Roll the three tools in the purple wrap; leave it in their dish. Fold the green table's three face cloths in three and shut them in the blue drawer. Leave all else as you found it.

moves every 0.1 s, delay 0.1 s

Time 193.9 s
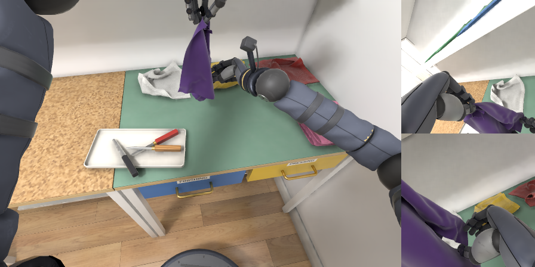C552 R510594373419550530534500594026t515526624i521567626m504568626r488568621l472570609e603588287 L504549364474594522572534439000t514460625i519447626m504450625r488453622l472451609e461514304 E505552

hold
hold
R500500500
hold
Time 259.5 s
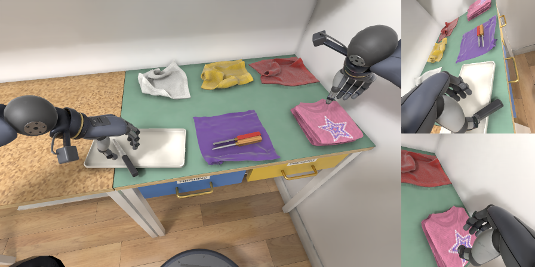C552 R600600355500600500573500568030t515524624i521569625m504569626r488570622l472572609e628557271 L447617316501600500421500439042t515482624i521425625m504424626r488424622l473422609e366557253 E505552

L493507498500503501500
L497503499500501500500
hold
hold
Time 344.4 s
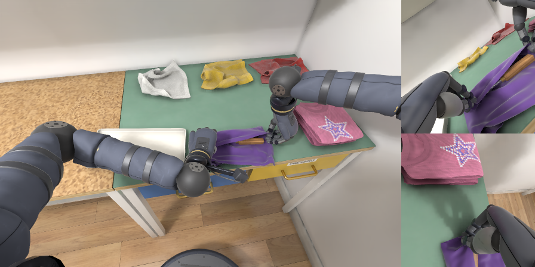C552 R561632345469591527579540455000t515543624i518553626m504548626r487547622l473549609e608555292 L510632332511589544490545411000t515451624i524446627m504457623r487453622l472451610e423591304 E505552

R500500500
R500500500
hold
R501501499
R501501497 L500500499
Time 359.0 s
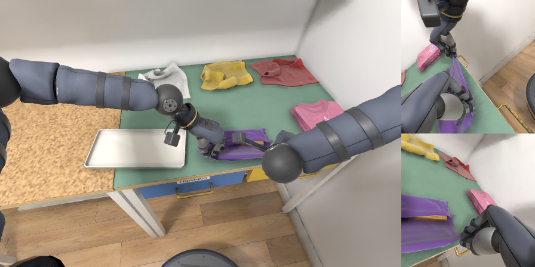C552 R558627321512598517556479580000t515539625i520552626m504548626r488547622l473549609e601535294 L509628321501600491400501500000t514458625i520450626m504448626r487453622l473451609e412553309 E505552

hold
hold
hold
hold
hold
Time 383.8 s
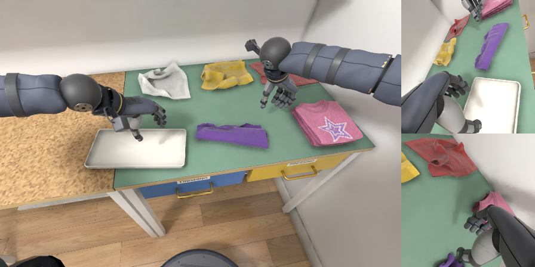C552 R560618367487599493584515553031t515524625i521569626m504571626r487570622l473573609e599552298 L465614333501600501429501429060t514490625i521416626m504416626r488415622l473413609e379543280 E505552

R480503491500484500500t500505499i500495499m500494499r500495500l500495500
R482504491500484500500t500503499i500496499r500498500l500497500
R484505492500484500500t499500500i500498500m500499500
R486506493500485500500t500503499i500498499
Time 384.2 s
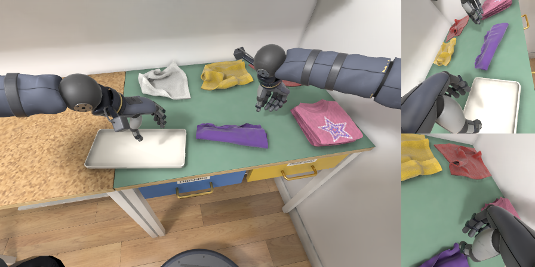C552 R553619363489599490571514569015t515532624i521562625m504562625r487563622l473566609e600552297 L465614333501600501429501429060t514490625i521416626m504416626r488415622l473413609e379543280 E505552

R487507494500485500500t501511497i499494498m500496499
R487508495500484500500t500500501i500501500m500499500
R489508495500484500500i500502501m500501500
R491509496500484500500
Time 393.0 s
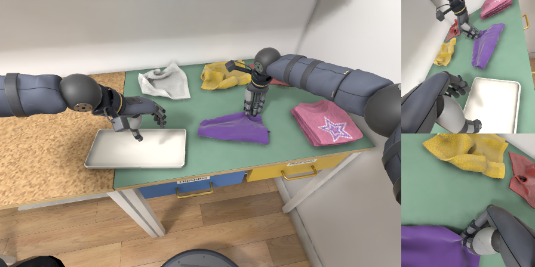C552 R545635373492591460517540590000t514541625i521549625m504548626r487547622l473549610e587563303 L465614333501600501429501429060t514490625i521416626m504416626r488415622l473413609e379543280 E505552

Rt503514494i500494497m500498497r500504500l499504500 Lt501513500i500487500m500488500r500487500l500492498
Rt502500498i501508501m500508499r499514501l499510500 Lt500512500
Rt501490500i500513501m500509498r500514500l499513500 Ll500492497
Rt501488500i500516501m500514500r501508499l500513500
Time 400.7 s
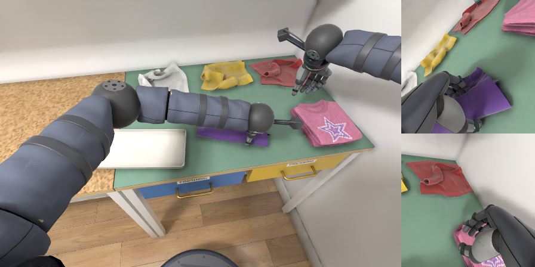C552 R582607372492600499570506571021t515529624i521565625m504565626r487565621l472567610e613546287 L542636347500600501489501401054t515489625i521420626m504420626r488420622l473418609e460571314 E505552

Li500502500m500501500r500506500l500505500
Lt500490499i500506499m500504499
Lt501482498i500509499m500505499l500503500
Lt501480498i500511499m500506499r500503499
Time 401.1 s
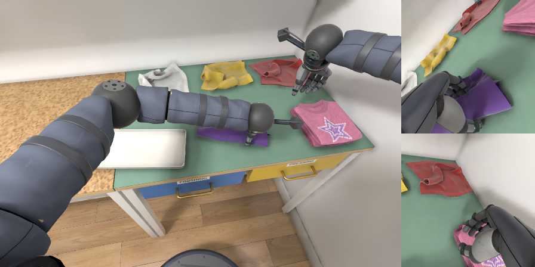C552 R582607372492600499570506571021t515529624i521565625m504565626r487565621l472567610e613546287 L542636347500600501489501401053t515489625i521421625m504421625r487422622l473423609e460571314 E505552

Lt501480497l500502500
Lt501479497m500507499
Li500511498l500502500
Li500512498
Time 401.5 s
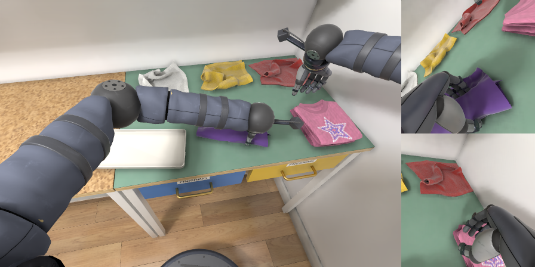C552 R582607372492600499570506571021t515529624i521565625m504565626r487565621l472567610e613546287 L542636347500600501489501401053t516489625i521422626m504421625r487422622l473425609e460571314 E505552

hold
hold
hold
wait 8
L500499500
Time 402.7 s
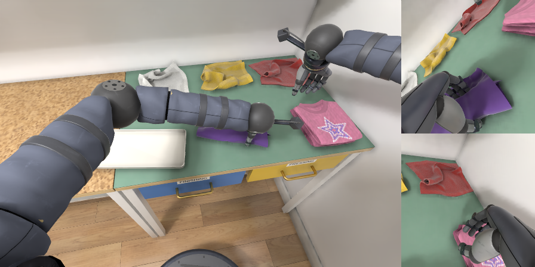C552 R582607372492600499570506571021t515529624i521565625m504565626r487565621l472567610e613546287 L542636347500600501489501401053t516489625i521422625m504421625r487422621l473426609e460571314 E505552

L500497500
L500496500
L500495500
L500495500
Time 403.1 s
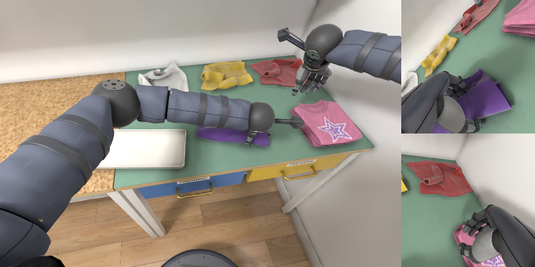C553 R582607372492600499570506571021t515529624i521565625m504565626r487565621l472567610e613546287 L542635347500600501489501401053t516490625i521422625m504422625r487422621l473426609e460570314 E505552

L500495500
L500496499
L500495499
L499495500
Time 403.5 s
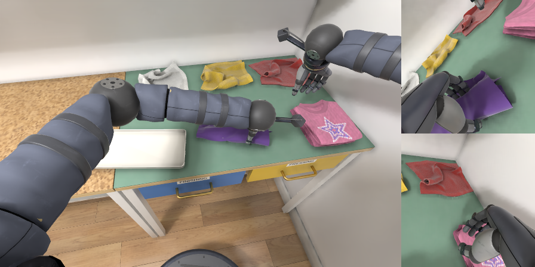C553 R582607372492600499570506571021t515529624i521565625m504565626r487565621l472567610e613546287 L542633347500600501489501401053t516490625i521422625m504422625r487423621l473426609e460570314 E505552

L499495500
L500497500
hold
L500499500
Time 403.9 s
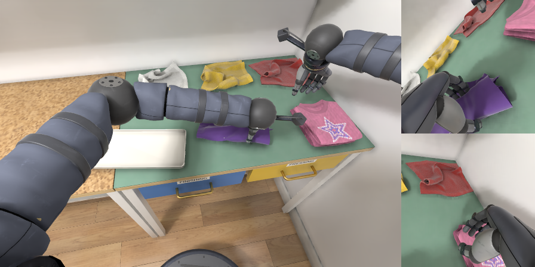C552 R582607372492600499570506571021t515529624i521565625m504565626r487565621l472567610e613546287 L542632347500600501490501401053t516490625i521422625m504422625r487423621l473426609e459569314 E505552

Lr500502500
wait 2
Lt500477497m500507499
Lt501466493i499518497m500510498r500504500
Lt502460490i499521496m500512497r501505499
Lt502460489l500501500
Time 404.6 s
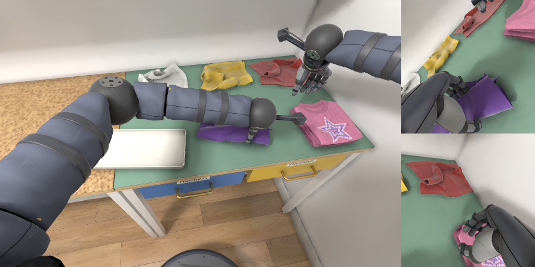C552 R582607372492600499570506571021t515529624i521565625m504565626r487565621l472567610e613546287 L542632347500600501490501401052t516489625i521422625m504422625r487424622l473426609e459569314 E505552

Lt502459489i500522495m501512497l500502500
Lt502458488i500523495m501513497
L500499499499500500500t502459489l499503500
Lt501461490
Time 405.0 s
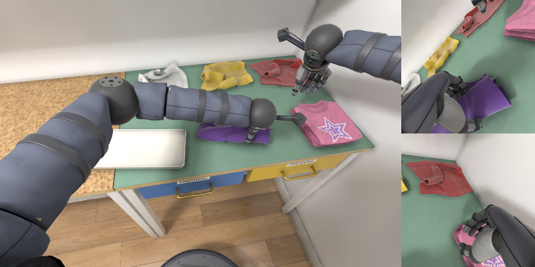C552 R582607372492600499570506571021t515529624i521565625m504565626r487565621l472567610e613546287 L542632347500600501490501401052t517489625i521422625m504423625r488424621l473428609e459569314 E505552

Lt501464491i500521496r500503500l500502500
L499501500500500500500t498512503i500493502m500498501r499502501l500503500
Lt497526507i500483504m500491502r499498501l500493500
Lm500492502
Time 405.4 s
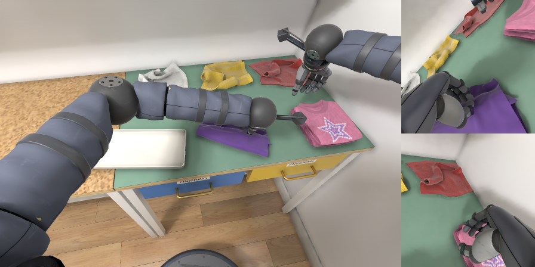C552 R582607372492600499570506571021t515529624i521565625m504565626r487565621l472567610e613546287 L542632347500600501490501401017t516466621i521435624m504432624r488428621l472431609e459569314 E505552

Ll500494500
Lr500499500
hold
L500500500500500501500
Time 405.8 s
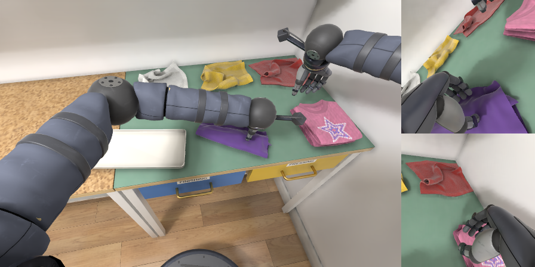C552 R582607372492600499570506571021t515529624i521565625m504565626r487565621l472567610e613546287 L542632347500600501490501401040t515481624i521426625m504426625r487426622l472423609e459569314 E505552

L500500500500500503500e505503499
L501499500501500504500e506506498
L501500500501500504500e505508497
L501500500500500504500e505507497
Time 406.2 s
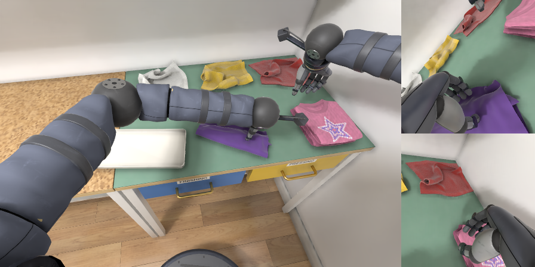C553 R582607372492600499570506571021t515529624i521565625m504565626r487565621l472567610e613546287 L542632347495600502489501401040t515481624i521426625m504426625r487425622l472423609e461571314 E505552

L501500499500500504500e507504498
L501500500501500504500e507504498
L501499500501500504500e507506497
L501500500501500504500e507505497
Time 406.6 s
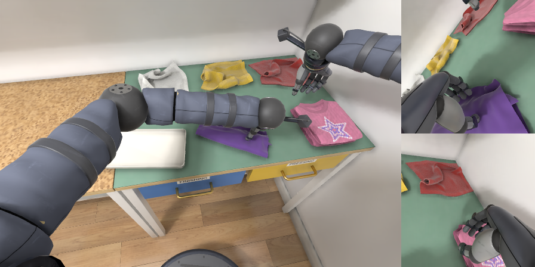C553 R582607372492600499570506571021t515529624i521565625m504565626r487565621l472567610e613546287 L542631347489599502490501401040t515481624i521426625m504426625r487425622l472423609e464573313 E505552

L501500500501500504500e507505497
L500500500500500503500e505504498
Le502502499
hold
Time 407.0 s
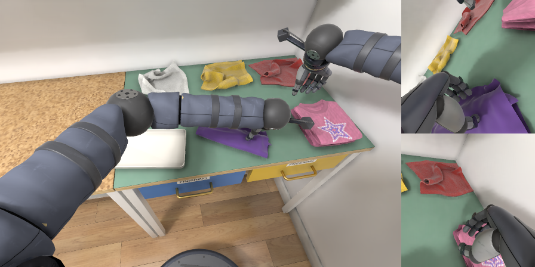C552 R582607372492600499570506571021t515529624i521565625m504565626r487565621l472567610e613546287 L542632347485599502489501401040t515481624i521426625m504426625r487425622l472423609e466575312 E505552

hold
L500499500
L498491500499501497500
L497483500498503495500
L495482501498505494500
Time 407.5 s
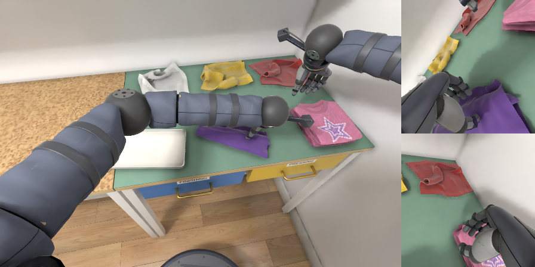C552 R582607372492600499570506571021t515529624i521565625m504565626r487565621l472567610e613546287 L541628347488599501487500401040t515481624i521426625m504426625r487425622l472423609e463574313 E505552

L494485501498506495500
L492488500498509496500
L489491500499511498500
L486492499500512499500
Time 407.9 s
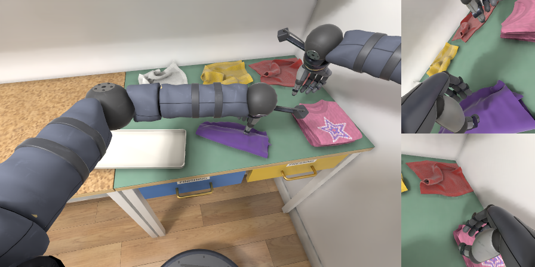C552 R582607372492600499570506571021t515529624i521565625m504565626r487565621l472567610e613546287 L538623347494600500475499403040t515481624i521426625m504426625r487425622l472423609e453572314 E505552

L483493498499513499500
L479493498499513499500
L475493498500513499500e464493500
L472494497500513499500
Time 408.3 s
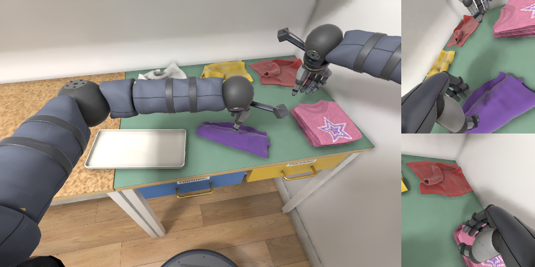C552 R582607372492600499570506571021t515529624i521565625m504565626r487565621l472567610e613546287 L530620346496600501456499410040t515481624i521426625m504426625r487425622l472423609e440570315 E505552

L469495496499513499500
L466495496499513498500
L463495496499512498500
L460496495499512499500
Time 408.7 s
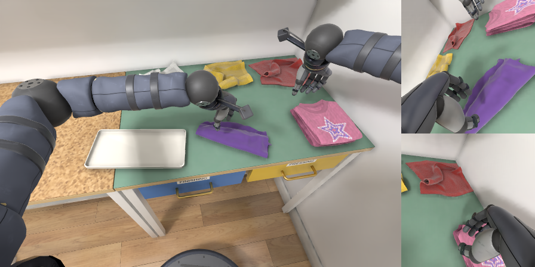C552 R582607372492600499570506571021t515529624i521565625m504565626r487565621l472567610e613546287 L515617344498600501440500420040t515481624i521426625m504426625r487425622l472423609e421569311 E505552

L457497494500513499500e455492482
L454498494500513499500
L451498494499513499500
L449499494499513499500
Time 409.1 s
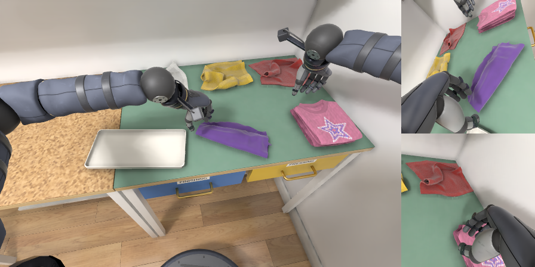C552 R582607372492600499570506571021t515529624i521565625m504565626r487565621l472567610e613546287 L495616342500600501425501434040t515481624i521426625m504426625r487425622l472423609e400566301 E505552

L451499494499512499500
L469499496
L490499499500502500500
L500500500
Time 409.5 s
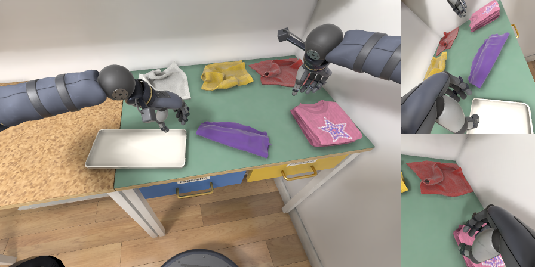C552 R582607372492600499570506571021t515529624i521565625m504565626r487565621l472567610e613546287 L482616340502600501418502442040t515481624i521426625m504426625r487425622l472423609e389565292 E505552

hold
L504500500500499501500t500504500i500495500m500495500r500495500l500495500
L521500501500493500500t500513500i500487500m500487500r500487500l500487500
L542500501500487500500t500520500i500480500m500481500r500480500l501485498e531502527
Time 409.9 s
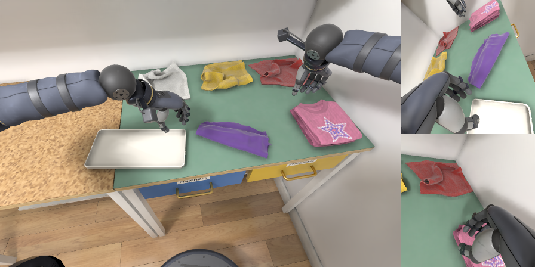C552 R582607372492600499570506571021t515529624i521565625m504565626r487565621l472567610e613546287 L485616340501600501421501439051t515486624i521420625m504420625r487420622l472416610e392566294 E505552

L552500501500485500500t500517500i500484500m500484500r500484500l501489497
L552500501500484500500l500493497
L549500500500484500500
L547500499500484500500
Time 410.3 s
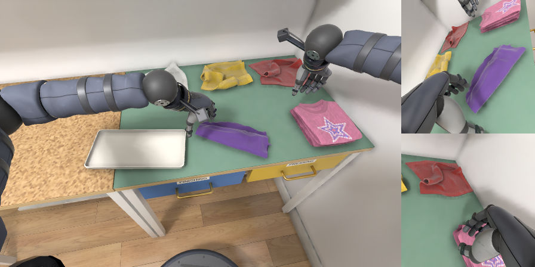C553 R582608372492600499570506571021t515529624i521565625m504565626r487565621l472567610e613546287 L507616341501600500437501422083t514503624i521404625m504404625r487404622l473406607e411568307 E505552

L549503499500485499500
L553506499500487498500e556506515
L553510498500488498500
L548513498499488498500
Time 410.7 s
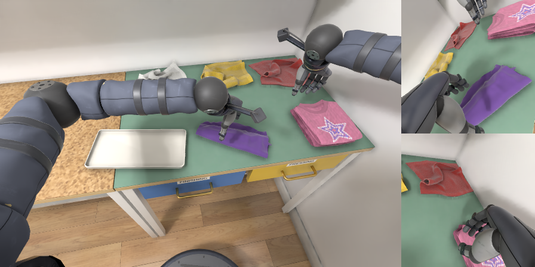C553 R582607372492600499570506571021t515529624i521565625m504565626r487565621l472567610e613546287 L530619340503600500455501411084t514503624i521404625m504404625r487404622l473405607e436571314 E505552

L537515498499488498500
L524515498500489498500
L512515499500493498500
L504514499
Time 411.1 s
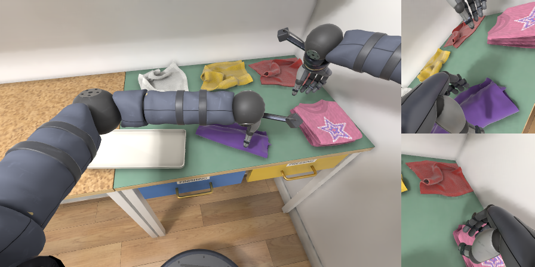C552 R582607372492600499570506571021t515529624i521565625m504565626r487565621l472567610e613546287 L542625340505600499469501405084t514503624i521404625m504404625r487404622l473405607e450577313 E505552

L500515500
L500515499e500504499
L500515499
L500515500
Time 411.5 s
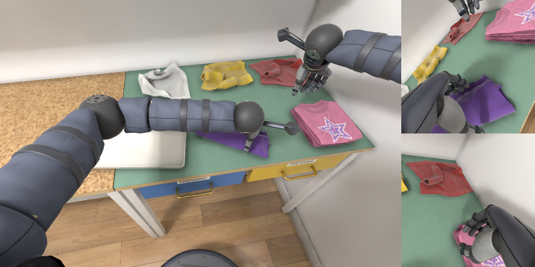C552 R582607372492600499570506571021t515529624i521565625m504565626r487565621l472567610e613546287 L542632340506600499469501405084t514503624i521404625m504404625r487404622l473405607e450579313 E505552

L500510500
hold
hold
L500501500
L500503500
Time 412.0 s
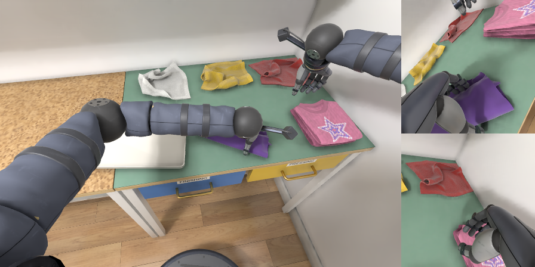C552 R582607372492600499570506571021t515529624i521565625m504565626r487565621l472567610e613546287 L542634340506600499469501405084t514503624i521404625m504404625r487404622l473405607e450581312 E505552

L500504500
L499503500
hold
hold
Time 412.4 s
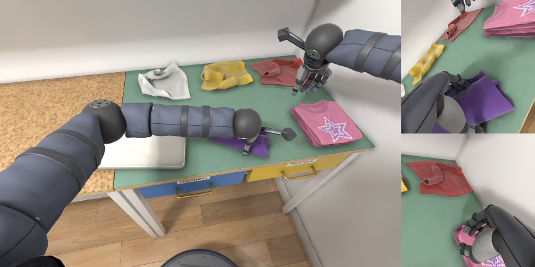C552 R582607372492600499570506571021t515529624i521565625m504565626r487565621l472567610e613546287 L542636340506600499469501405084t514503624i521404625m504404625r487404622l473405607e450582312 E505552

hold
Lt501490500i500508500m500509500r500508500l500509502
L500501500t501487500i500512500m500512500r500511500l500513502
Lt500487500i500512500m500512500r500511500l499513501
Lt500488500i500512500m500512500r500512500l499507499
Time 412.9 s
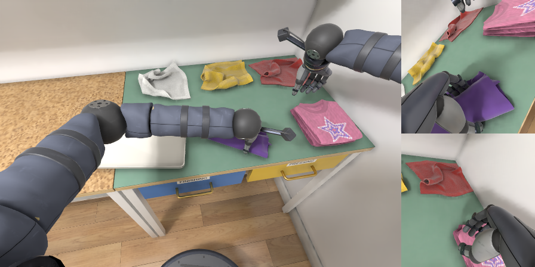C552 R582607372492600499570506571021t515529624i521565625m504565626r487565621l472567610e613546287 L542636340506600499469501405061t515491624i521415625m504415625r487414622l473419610e450582312 E505552

Lt500496500i500502500m500501500r500506500l499499499
Lt500489499i500504499m500502499r500505500l500500499
Lt501481498i500508499m500504499r500504500l500501500
hold
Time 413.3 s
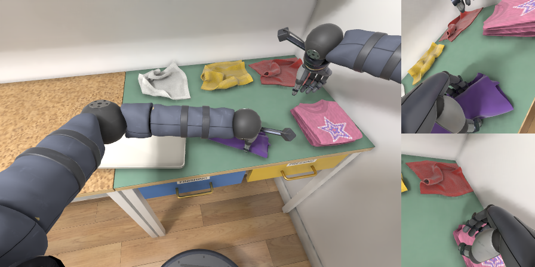C552 R582607372492600499570506571021t515529624i521565625m504565626r487565621l472567610e613546287 L542636340506600499469501405054t516487624i521419625m504418625r487419622l472420609e450582312 E505552

Lt500481498i500509500m500505500l500502501
Lt500481497i500510499m500506499r501505499l500502500
hold
Lm500506499
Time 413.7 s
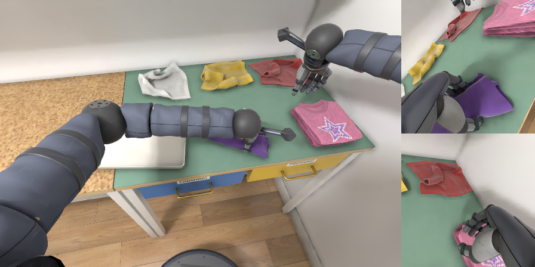C552 R582607372492600499570506571021t515529624i521565625m504565626r487565621l472567610e613546287 L542636340506600499469501405053t516488624i521419625m504419625r487420622l472422609e450582312 E505552

Lt500480497r500503499
hold
hold
Lr500502500
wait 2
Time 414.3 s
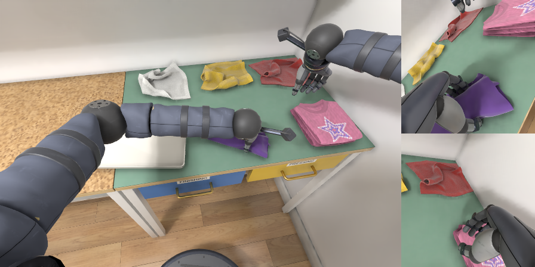C552 R582607372492600499570506571021t515529624i521565625m504565626r487565621l472567610e613546287 L542636340506600499469501405053t516488624i521419625m504419625r487420622l472422609e450582312 E505552

hold
hold
hold
hold
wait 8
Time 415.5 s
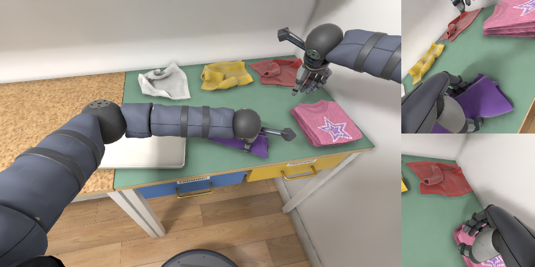C552 R582607372492600499570506571021t515529624i521565625m504565626r487565621l472567610e613546287 L542636340506600499469501405053t516488624i521419625m504419625r487420622l472422609e450582312 E505552

L500498500500500499500
L500497500499500497500
L499496500498500496500
L498495500498501496500
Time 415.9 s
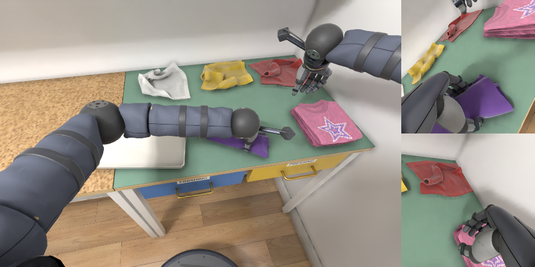C553 R582607372492600499570506571021t515529624i521565625m504565626r487565621l472567610e613546287 L542635340509600498469501405053t516488624i521419625m504419625r487420622l472422609e448582312 E505552

L497494499499502496500
L497494496499504496500
L497494495499506497500
L497495494498507497500
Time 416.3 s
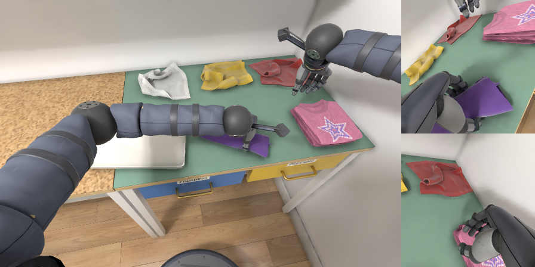C552 R582607372492600499570506571021t515529624i521565625m504565626r487565621l472567610e613546287 L541633338514599496464501407053t516487624i521419625m504419625r487421622l472422609e443582312 E505552

L495496492498508498500
L494497491499509498500
L494498490499510498500
L494498490499511499500e486495500
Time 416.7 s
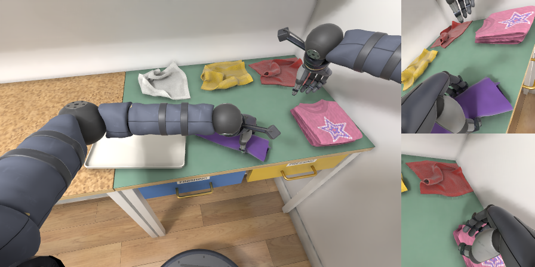C552 R582607372492600499570506571021t515529624i521565625m504565626r487565621l472567610e613546287 L539632334517598492451501413053t516487624i521419625m504419625r487421622l472422609e437582311 E505552

L493498490499511499500e486493500
L492498490499512499500
L492499490499512500500l500501500
L491499490499512500500
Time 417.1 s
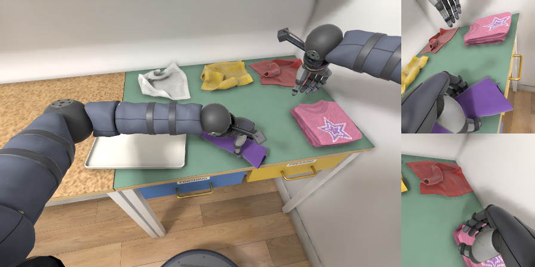C552 R582607372492600499570506571021t515529624i521565625m504565626r487565621l472567610e613546287 L536631330516598488437501422053t516487624i521419625m504419625r487421622l472423609e431580311 E505552

L491499490499512499500
L490499491499512499500
L490498492499512500500
L490498492499512500500
